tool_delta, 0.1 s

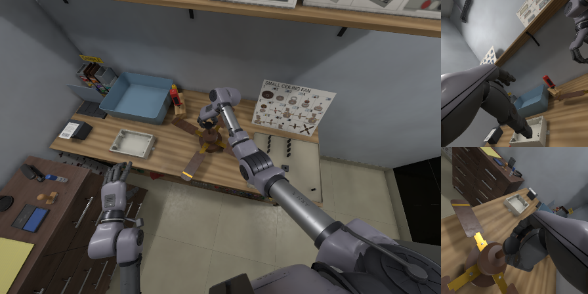R -64 680 432, 0 100 1, -100 0 -2, 37, tips 14 22 124, 23 74 126, 5 75 126, -12 65 122, -32 66 110. L -355 587 128, -10 71 70, 10 71 -70, 96, tips 15 12 123, 26 -105 124, 5 -106 125, -16 -106 122, -40 -102 103. Base. Head -18 66. Camera 915, 0 91 41, 100 0 0

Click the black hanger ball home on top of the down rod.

R500500500500500500486t500506499i499497500m500498500r500500500l500500500 L500500500t500500500i500500500m500500500 B500500500 E501500
